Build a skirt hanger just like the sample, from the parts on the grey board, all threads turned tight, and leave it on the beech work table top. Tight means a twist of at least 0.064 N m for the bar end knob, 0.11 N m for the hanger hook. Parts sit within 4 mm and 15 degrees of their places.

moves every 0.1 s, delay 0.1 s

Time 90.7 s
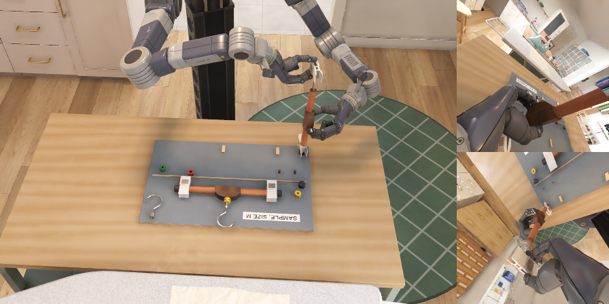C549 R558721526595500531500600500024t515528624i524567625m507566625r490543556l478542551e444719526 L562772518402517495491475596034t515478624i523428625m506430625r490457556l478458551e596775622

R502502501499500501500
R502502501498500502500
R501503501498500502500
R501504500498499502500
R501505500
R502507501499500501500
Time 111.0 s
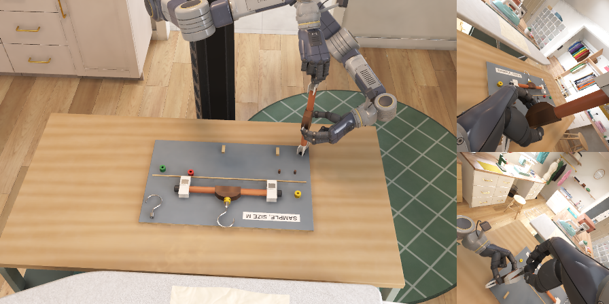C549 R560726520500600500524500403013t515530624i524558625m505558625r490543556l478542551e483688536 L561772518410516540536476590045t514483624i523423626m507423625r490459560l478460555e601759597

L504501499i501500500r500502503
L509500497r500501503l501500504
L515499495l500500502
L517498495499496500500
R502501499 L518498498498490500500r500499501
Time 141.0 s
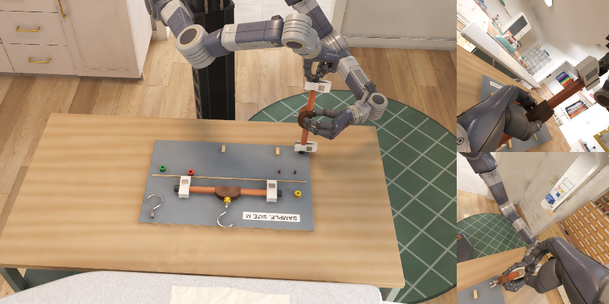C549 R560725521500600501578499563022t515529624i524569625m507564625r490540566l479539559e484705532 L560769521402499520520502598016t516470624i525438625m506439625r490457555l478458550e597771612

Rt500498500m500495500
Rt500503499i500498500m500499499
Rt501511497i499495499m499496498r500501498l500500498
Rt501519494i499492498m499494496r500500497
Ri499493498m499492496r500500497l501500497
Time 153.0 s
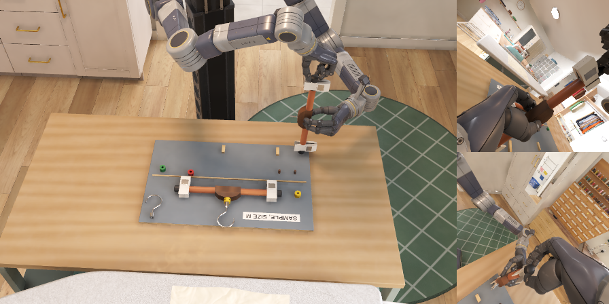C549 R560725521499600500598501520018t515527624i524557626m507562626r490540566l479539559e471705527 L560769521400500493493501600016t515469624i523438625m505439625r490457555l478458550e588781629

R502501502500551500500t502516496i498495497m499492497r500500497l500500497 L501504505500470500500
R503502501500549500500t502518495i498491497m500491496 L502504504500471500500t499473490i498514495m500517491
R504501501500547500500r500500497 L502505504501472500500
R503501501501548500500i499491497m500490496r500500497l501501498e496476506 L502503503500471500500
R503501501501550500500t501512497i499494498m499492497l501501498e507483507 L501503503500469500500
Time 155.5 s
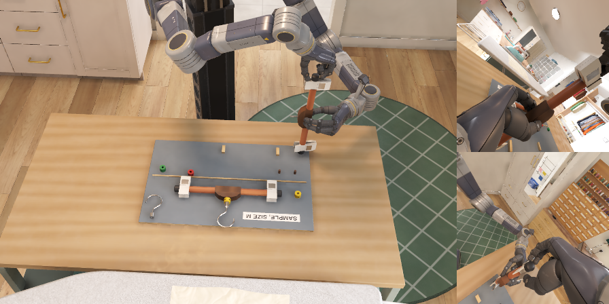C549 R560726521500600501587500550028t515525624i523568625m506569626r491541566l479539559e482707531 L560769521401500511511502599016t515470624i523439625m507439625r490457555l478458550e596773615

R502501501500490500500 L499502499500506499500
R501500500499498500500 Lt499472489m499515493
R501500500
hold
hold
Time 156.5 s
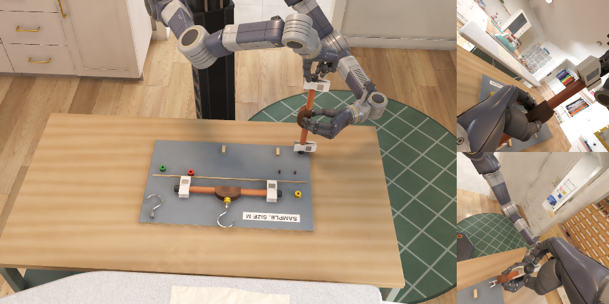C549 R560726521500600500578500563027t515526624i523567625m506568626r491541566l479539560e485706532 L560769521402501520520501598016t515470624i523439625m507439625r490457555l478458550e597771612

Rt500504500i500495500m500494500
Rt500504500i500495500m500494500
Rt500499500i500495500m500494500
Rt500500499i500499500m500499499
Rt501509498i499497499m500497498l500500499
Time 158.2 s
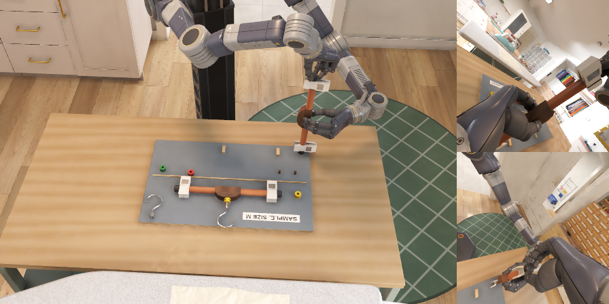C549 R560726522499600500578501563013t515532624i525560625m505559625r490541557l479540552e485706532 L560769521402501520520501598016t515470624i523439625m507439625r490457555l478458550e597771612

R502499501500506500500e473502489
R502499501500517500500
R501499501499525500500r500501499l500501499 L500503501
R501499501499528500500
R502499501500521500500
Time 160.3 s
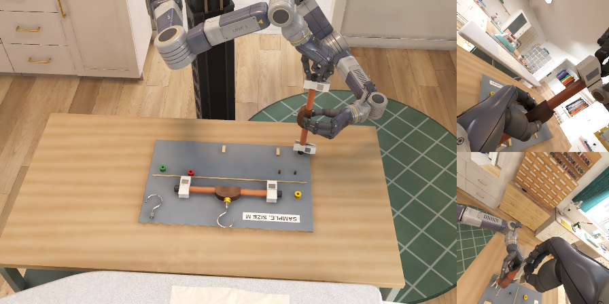C549 R560726522499600500596501472013t515531624i524560626m505559625r490543556l478542551e469701528 L560769521402501520520502598016t515470624i523439625m507439625r490457555l478458550e597772612

R502499502500526500500
R502500501500516500500
L500503500500500500500
R502499500500501500500
hold
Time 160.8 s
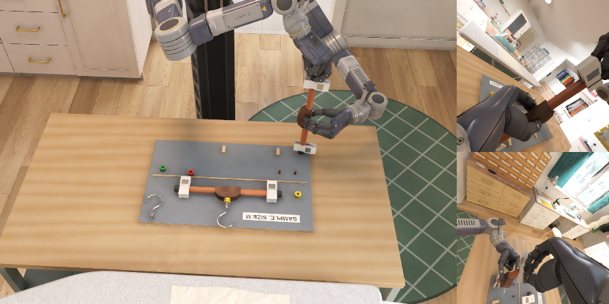C549 R560726522499600500584501445013t515531624i524560626m505559625r490543556l478542551e470697529 L560769521402501520520502598016t515470624i523439625m507439625r490457555l478458550e597771612

Ri498488495m500491496
R502499501500501500500
R502499501500511500500
R502499501500522500500e488488501
R503500502499527500500
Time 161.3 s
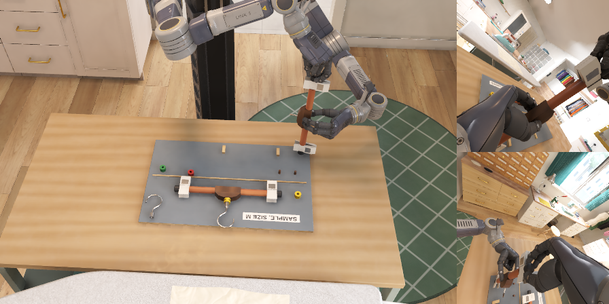C549 R560726522499600500577501436013t515531624i525560625m505559625r490543556l478542551e472694530 L560769521402501520520502598016t515470624i523439625m507439625r490457555l478458550e597771612

R503499502499526500500
R502499501500516500500 L501503501
hold
hold
hold
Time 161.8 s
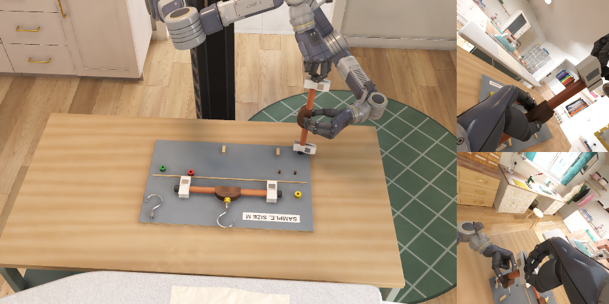C549 R560726522499600500554500416013t514531624i525560625m505559625r490543556l478542551e476691532 L560769521402501520520502598016t515470624i523439625m507439625r490457555l478458550e597771612

hold
Rt504521493
R503499501500502500500
R502499501500512501500
R502500501500522501500
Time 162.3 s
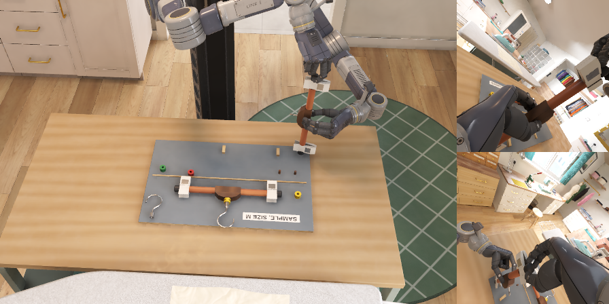C549 R560726522499600500548500412013t514531624i525560625m505559625r490543556l478542551e478691533 L560769521402501520520502598016t515470624i523439625m507439625r490457555l478458550e597771612

R503500501500527500500e499491503
R503499501499526500500
R503499500499516500500
hold
Rt507521493i497488496m500489495
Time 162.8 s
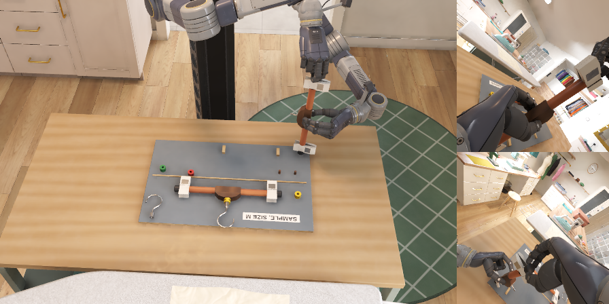C549 R561726522499600499515499401013t513532624i524559625m505560626r490543556l478542551e487688538 L560769521402501520520502598016t515470624i523439625m507439625r490457555l478458550e597771612

hold
hold
hold
R503500501500507500500
R502500501500514500500 Li499510497
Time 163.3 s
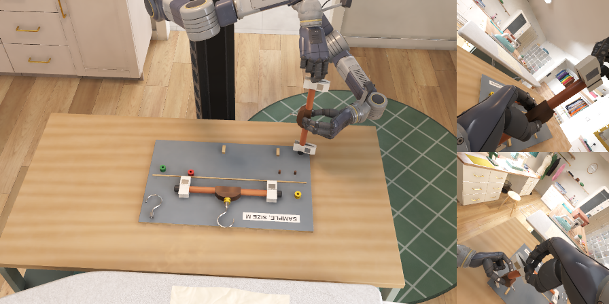C549 R560726522499600499512499401013t513531624i524559625m506560626r490543556l478542551e488688538 L560769521402501520520502598016t515470624i523439625m507439625r490457555l478458550e597771612

R503499501500516500500
R503499500500515500500t508521493
R503500500500510500500
hold
hold
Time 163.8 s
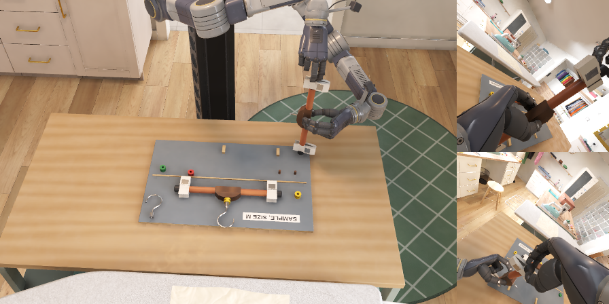C549 R560726522499600499491499400013t514531624i524559625m506560626r490543556l478542551e493689541 L560769521402501520520502598016t515470624i523438625m507439625r490457555l478458550e597771612

R503499500500509501500
R503499500500516500500e493496497
R504500501500511500500
R503500501500504500500
hold
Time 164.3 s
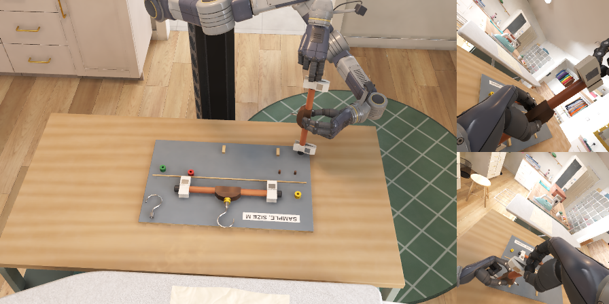C549 R561726522499600500476499403011t520532624i524557625m506560626r490543556l478542551e497689544 L560769521402501521521502598016t515470624i523438625m507439625r490457555l478458550e597771612

Rt500516494i498493497
Rt498517494i498492497m500488495
Rt495513496i499494498
R504499501t494514495i499494497m500487494
Rt495510496i500499499m500491495
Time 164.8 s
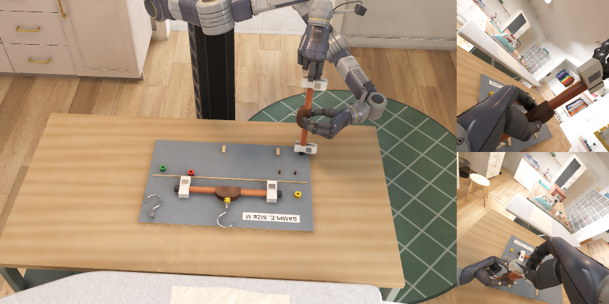C549 R560726522499600499476499403000t520542622i522552623m506553623r490543556l478542551e497689544 L559769521402501520520502598016t515470624i523439625m507439625r490457555l478458550e597771612

Rt496501499i500502500m500500499r500501500
Rt497501499i500500501m500501500
Rt498499500i500500501m500501501
Rt498498501i500499500m500499501
Rt498499501i500498499
Rt498500501m500498500
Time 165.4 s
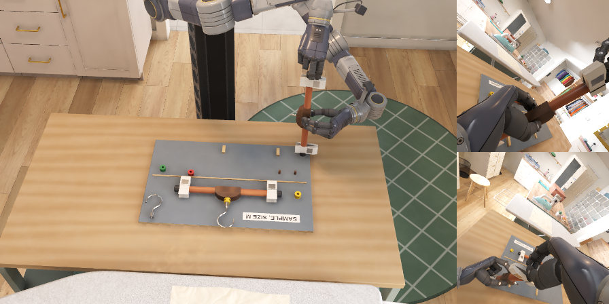C549 R560725522499600500476499403000t518543621i523555624m506553623r490543556l478542551e497689544 L559769521402501520520502598016t514470624i523439625m507439625r490457555l478458550e597771612

Rt499503500i500497499m500497499
Rt499505498i500496499m499496498
Rt499506498i499495499m499495498 Lm498517491
Rt500508496i499494498m499495497
Rt500509496m500494497
Ri499494497
Rt500510496i498492497m500493497
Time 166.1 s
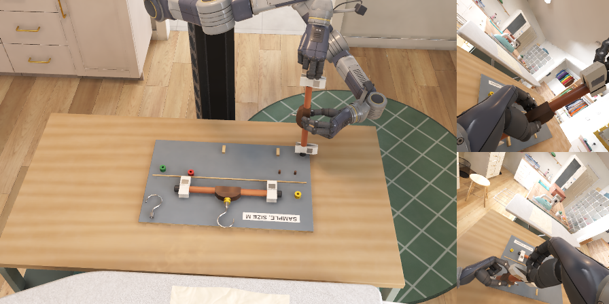C549 R560725522499600500476499403000t517545621i523553624m506551623r490543556l478542551e497689544 L559769521402501521521502598016t514470624i523439625m505439625r490457555l478458550e597771612

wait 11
Rt501510496
hold
hold
Ri499491497
hold
Rt500511496
Rm499493497
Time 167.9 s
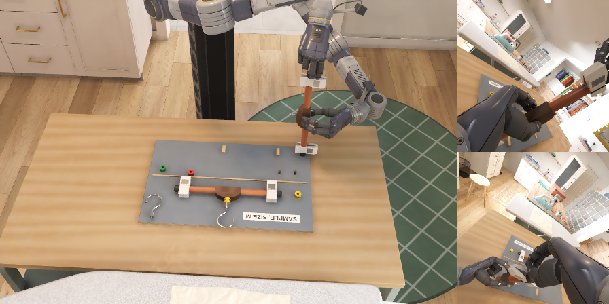C549 R560725522499600500476499403000t517546621i524553625m506550623r490543556l478542551e497689544 L559769521402501521521502598016t514471624i523440625m505439625r490457555l478458550e597771612

hold
Rt501511495i497491496m499492497
Rt501512495
hold
Lt503471489m501516492
Ri498490496
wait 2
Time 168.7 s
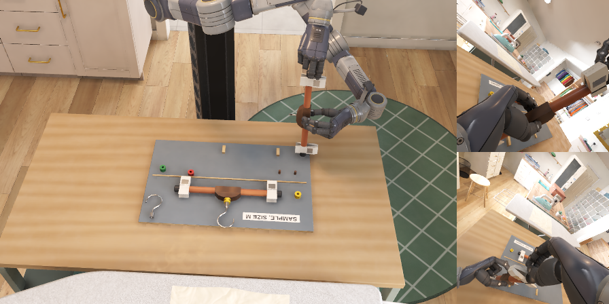C549 R560725522499600500476499403000t516546622i524553625m505549624r490543556l478542551e497689544 L559769521402501521521502598016t515471624i523440625m508439624r490457555l478458550e597771612

hold
Rt500506498i498493498m501496499r500501498l500501499
Rt499497501i499498500m501500501l500501498
Rt499495501i500499500m501500501r500499500l501500500
Rt499503498i499495498m499497498r500498503l501498503
Rt500512495i498491496m499493496 Lt503470488
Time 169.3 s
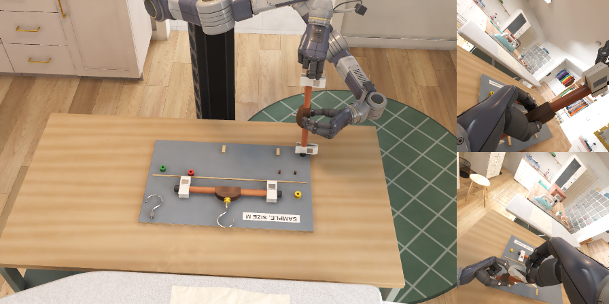C549 R560725522499600500476499403000t517543622i524553625m506550625r490543556l478542551e497689544 L559769521402501520520502598016t515471624i523440625m508439624r490457555l478458550e597771612

Rt501516494i497490496m499492495r500500501l500499501
Rl500501499
hold
Rt501513494i498489496m500492496r500501499
hold
Rt501513494
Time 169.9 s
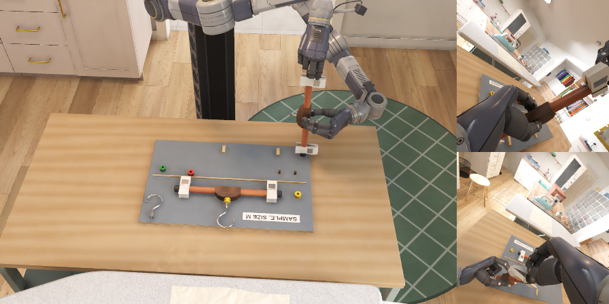C549 R560725522499600500476499403000t516546622i524552626m506549624r490543556l478542551e497689544 L559769521402501520520502598016t515471624i523440625m508439624r490457555l478458550e597771612

Rt501514494i497489495m498492496
hold
Rt500508497i498492497m499495497r499501498l500501498
Rt499498500i500497499m501500500
Rt499496501i500498500r499500500l501500500
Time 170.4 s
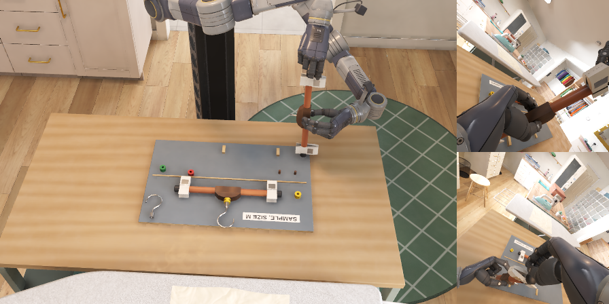C549 R560725522499600500476499403000t516546622i524552626m505548624r490544555l478543550e497689544 L559769521402501520520502598016t515471624i523440625m508439624r490457555l478458550e597771612

Rr500498503l501498503
Rt499504499i499496499m499497499r500498504l501498504
Rt499505498i498495498r500499502l501499502
R503501500r500501499l500500499
Rm500497498l500501498
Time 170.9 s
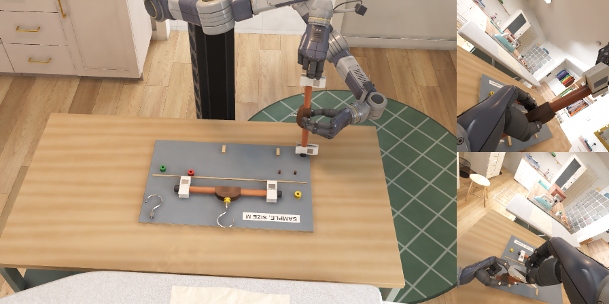C549 R560725522499600500476499403000t516544622i524552626m505548625r490543557l478541552e497689544 L559769521402501520520502598016t515471624i523440625m508439624r490457555l478458550e597771612

Ri499495498
Rr500500499
hold
hold
Lt504470488
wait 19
Lt505470488
hold
hold
R503499500
R503496500t500504499
R503492500500497500500t500499500i499501499m501503500r500499502l500499501
R503490500500493500500t499488502i500510501m501514502r500497504l500499503
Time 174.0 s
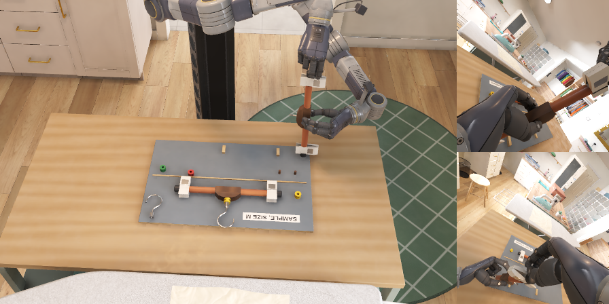C549 R560724522499600500477499403000t516544622i524551625m505548624r490543556l478542551e497688544 L559769521402501520520502598016t516471624i523440625m508439624r490457555l478458550e597771612

R503493497500482500500t499481502i501515500m501518501r500498508l501498506 L501502500
R503496495501471500500t499482502i500515500m500516501r500499507e455505470 L501503500
R503498494501465500500m500509500e448509468 L502504499
R503500493500461500500r500500502l500500502e444509470 L502504497501500500500
R503501494500460500500m500502500r500500502l500500502e444512473 L503504496
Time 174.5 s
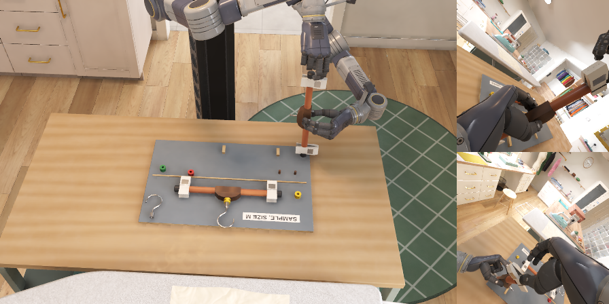C549 R561721520499600500524500403028t515525625i524568625m506568626r490540565l478539557e484690536 L560770520402501520520502598016t517470624i523439625m508439624r490457555l478458550e597770611

R503501495501463499500e449515477 L504503495501500500500
R503501496501473499500 L504503494502500500500
R503501498500483500500l501500501 L504503495
R503501500500491500500 L503503497
R502501500 L502503498
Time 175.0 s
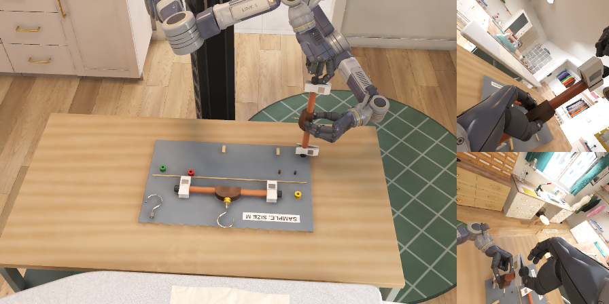C549 R561721517500600500569500428030t515524625i524569625m506569626r490540566l479539559e475695530 L561770517402500520520500598016t518470624i523439625m508439624r490457555l478458550e598768608

hold
Lt501471488m497516492
hold
hold
hold
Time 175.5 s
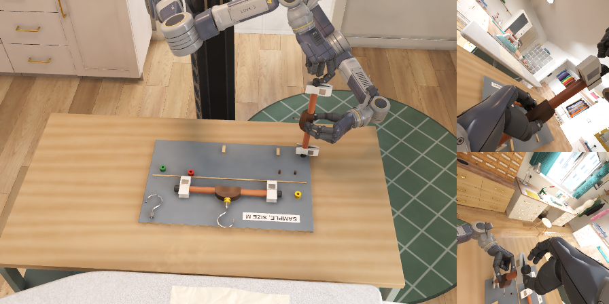C549 R561721517500600500570500429030t515524625i524569625m506569626r490540566l479539560e474695530 L561770517402500520520501598016t518470624i523439625m505439625r490457555l478458550e598768607

Lt500471489m500515493
R503502501
R503503501
hold
R502501500
hold
Lt499472488i499510496m499516492
R502501499
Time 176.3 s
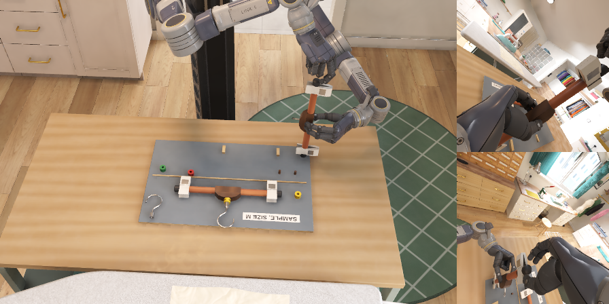C549 R561722517500600500570500428030t515524625i524569625m506569626r490540566l479539560e475695530 L561770517402500520520500598016t518470624i523438625m506439625r490457555l478458550e598768607

R502502498501500500500
R502507499
R501512500t500505500i500496500m500495500
R501511500t500506500i500495500
R502508501t500506500i500495500m500494500 Lt498472489i499510497
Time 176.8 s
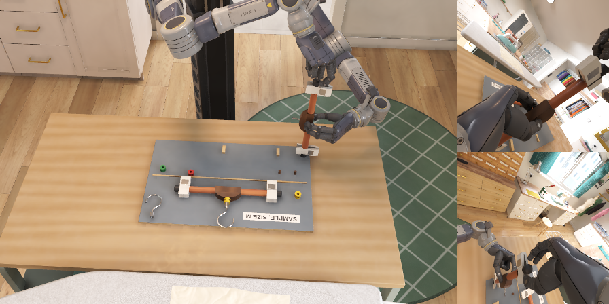C549 R561725517500600501570501428026t515526625i524567625m506567626r490540566l479539560e474697529 L561770517402500520520500598016t518470624i524438625m507439625r490457555l478458550e598768607

Rt500505500i500495500m500494500
Rt500505500i500495500m500494500
Rt500501500i500495500m500499500
R502501500t500502499i500498500m500498499
Rt500511497i499496499m500494498r500500499l500500499
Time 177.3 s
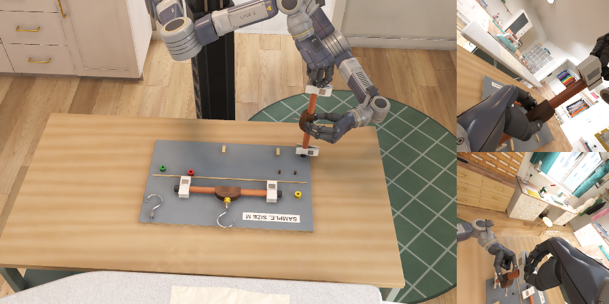C549 R561726517500600501570501428017t515530625i524561626m506562626r490540566l479539560e474698529 L561770517402500520520500598016t517470624i525438625m507439625r490457555l478458550e598768607

Rt501519494i498493497m499491496r500500497l500500497
hold
Ri499493497m500491496r500500497l501500497 Lt497472488
Rr500500497l501501498
Rr500500497l501501498
Rr500500497l500500498
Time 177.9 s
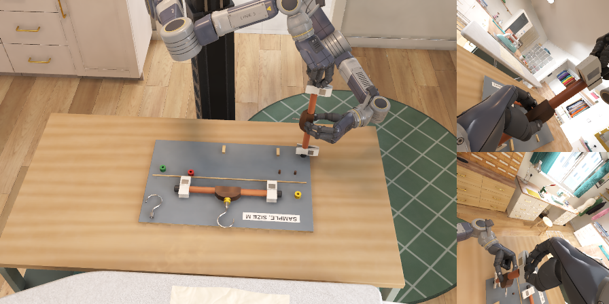C549 R561726517500600501570501428014t515532624i524560625m507561626r490540561l479540555e474698529 L561770517402500520520500598016t517470624i525438625m507439625r490457555l478458550e598768607

hold
Rt501518495i498492498r500501497l500500498
R502499501t502518494m499491496l500501498
Rm499490496r500501497
Rt502519494i498491497r500501498l500501498
Lt496472489
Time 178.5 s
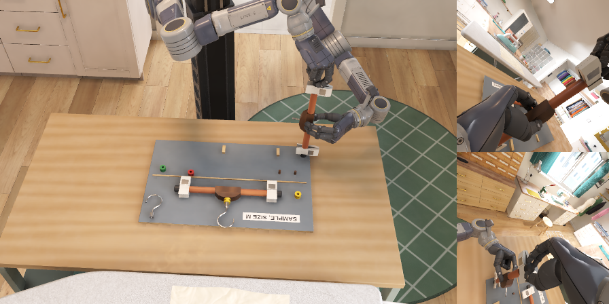C549 R561726517500600501570501428014t516532625i524561626m506561626r490541557l478541551e474698529 L561770517402500520520500598016t517470624i525438625m507439625r490457555l478458550e598768607

Rr500501499l500501499
R502500500500504500500t501520493i498490496m499489495r499501499
R502500500500510500500
R502500501500513500500r500501499e485493498
R502500501500514501500
R501499500500512501500
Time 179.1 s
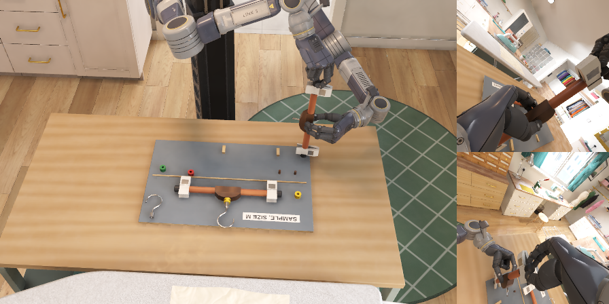C549 R561726517500600501559501419013t514533624i523561625m505561626r490543556l478542551e476695531 L561770517402500520520500598016t516470624i525438625m507439625r490457555l478458550e598768607

R502500500500506500500
Rt504521492i499490496m500488494
Rt504522492
hold
Ri498490497
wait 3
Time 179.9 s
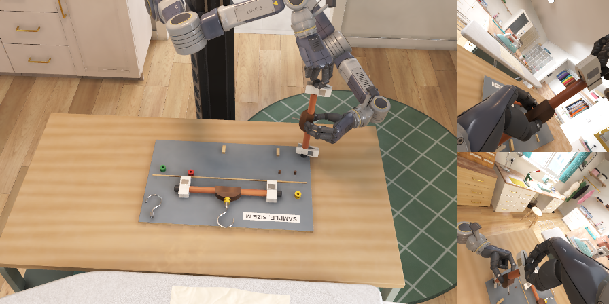C549 R561726517500600501552501415013t514533624i524560625m506561626r490543556l478542551e477695531 L561770517402500520520500598016t516470624i525438625m507439625r490457555l478458550e598768607

hold
hold
hold
hold
hold
hold
hold
Rt505522492
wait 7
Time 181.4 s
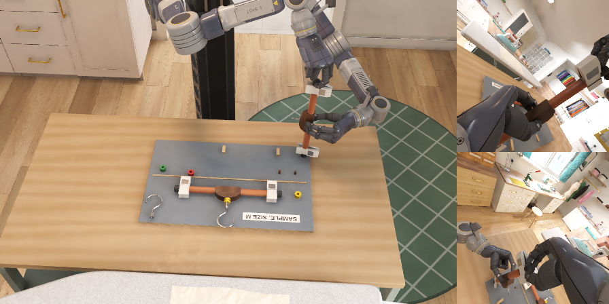C549 R561726517500600501552501415013t515532624i524560625m506561626r490543556l478542551e477695531 L561770517402500520520500598016t516470624i525438625m507439625r490457555l478458550e598768607

hold
R501499500500507500500
R501499500500513500500
R502500501500509501500
hold
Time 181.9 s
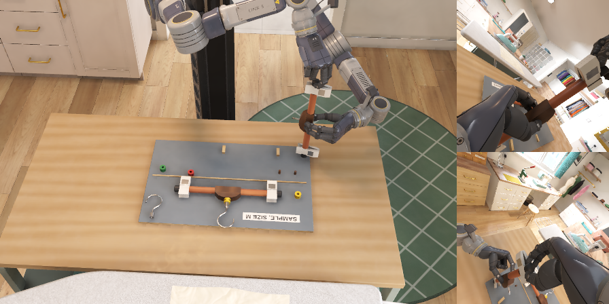C549 R561726517500600501542501409013t514533624i525560625m506561626r490543556l478542551e480694533 L561770517402500520520500598016t516469624i525438625m507439625r490457555l478458550e598768607

R502499500500501500500
Rt506522492i497489496
R502500500500501500500
R502500501500505500500
R502500501500509500500
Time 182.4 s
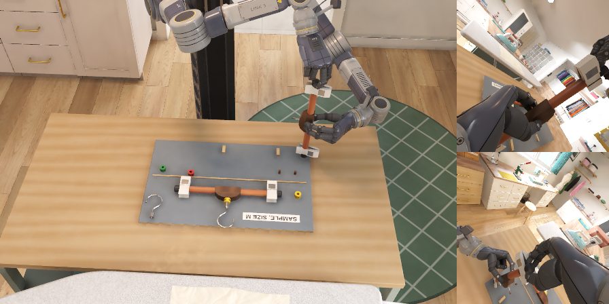C549 R560726516500600501540501408013t514533624i524560625m506561626r490543556l478542551e480694533 L561770517402500520520500598016t516469624i525438625m507438625r490457555l478458550e598768607

hold
Rt508522492m500487494
R501500500500501501500
hold
hold
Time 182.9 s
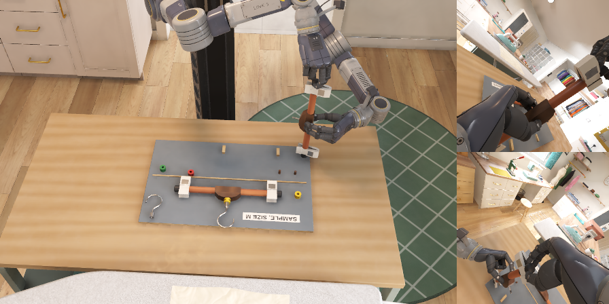C549 R560726516500600501533501406013t514532624i524559625m507562626r490543556l478542551e482693533 L561770517402500520520500598016t516469624i525438625m507438625r490457555l478458550e598768607

Rt506517494i498492497m499490496
Rt502506499i499497499m499496499 Lt497473490i498512496
Rt500499500i500501500m500501500
Rt500498500i500502500m500502500
Rt500497499i500504500m501503499
Rt500497500i500504500m500504500
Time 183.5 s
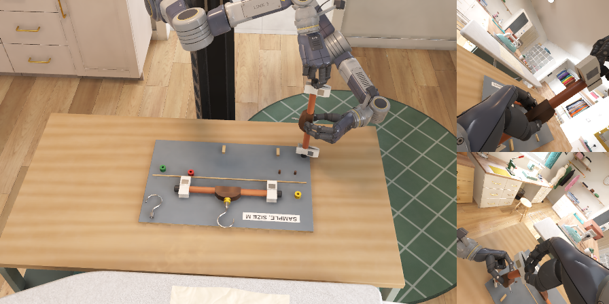C549 R560726517500600501533501406018t514529625i524561625m507564626r490543556l478542551e482693534 L561770517402500520520500598016t516469624i525438625m507438625r490457555l478458550e598768607

Rt501492500i500509500m500507500r500498504l500498504
R503501501500500500500t501494500m499506500r500499503l500499503
Rr500498507l501498506
Rr500499504l500499503
R502501500l500500503
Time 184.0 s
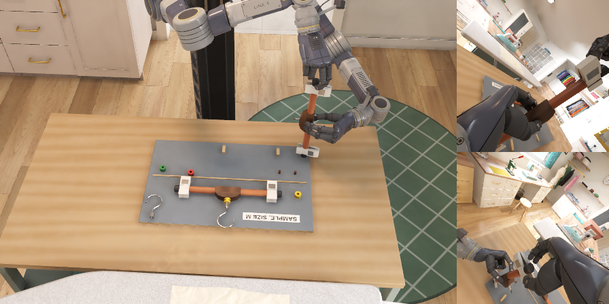C549 R560726517500600501533501406034t515522624i524571625m506571626r490541561l478540556e482693534 L561770517402500520520500598016t516470624i525438625m507439625r490457555l478458550e598768607

Rr500500502l500500502
hold
Rr500500502
Rr500500502l501500501
R502496500 Lt498473489
R502491500
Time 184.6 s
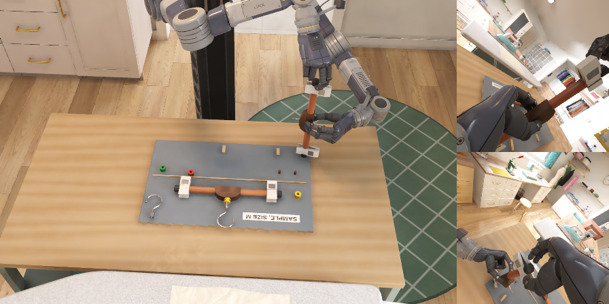C549 R560725517500600501533501406034t515522624i524571625m506571626r490540565l479540559e482693534 L561770517402500520520500598016t516470624i525438625m507439625r490457555l478458550e598768607

R500488497501498500500r500500501l500499501
R496488492501496501500
R487495482502493501500t500501500e459500486
R480506473504489501500e450508482
R475517466505486501500e445520480
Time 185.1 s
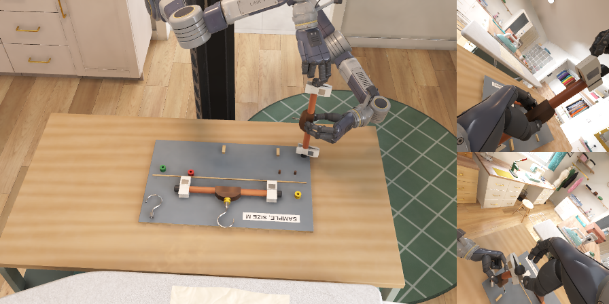C549 R556721511499600504541504409034t515523624i524571625m506571626r490540566l479539560e474692531 L561770517402500520520500598016t516469624i525438625m507439625r490457555l478458550e598768607

R474525463505485501500e447527482
R479533464503485501500e451531486
R485539466502485500500e456532490
R492544471502486499500
R498548475501487498500
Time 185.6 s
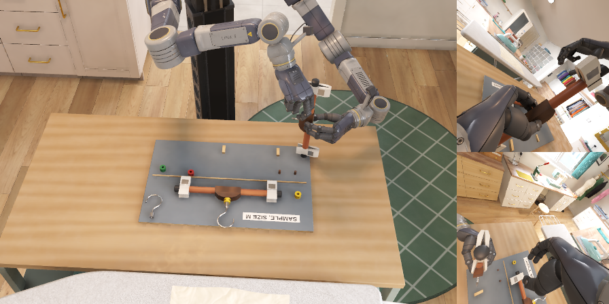C549 R544737492496599510565511424033t515523624i524571625m506571626r490540566l479539560e461707525 L561770517402500520520500598016t516469624i525438625m507439625r490457555l478458550e598768607

R505551479499488498500
R509552483498489498500e485534499
R513553486497489498500e489532501
R514554488496490497500e491533502
R514554490495492498500
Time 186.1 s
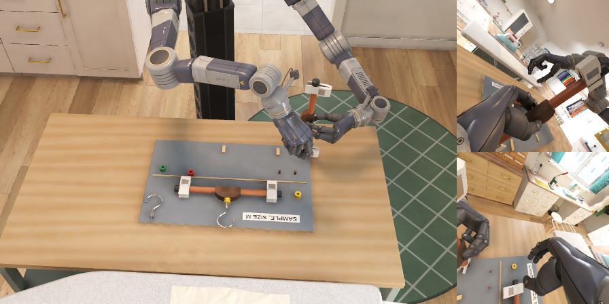C549 R547765481497600507580506441033t515523624i524571625m506571626r490540566l479539560e462724526 L561770517402500520520500598016t516469624i525438625m507439625r490457555l478458550e598768607

R513554491495493498500
R511550493496494498500
R508544495497497499500
R505532498498499500500
R503520499
